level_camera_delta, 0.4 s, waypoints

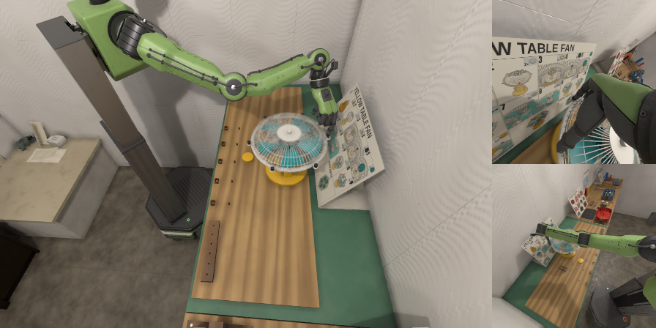R 239 665 689, -9 100 3, 38 6 -92, 66, tips 15 -12 123, 15 94 126, 6 44 74, -10 40 66. Base. Camera 887, -5 79 61, 100 7 0

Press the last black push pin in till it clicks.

R502493500501499501499t500500501i501499500m500500500r500500500 B500500500
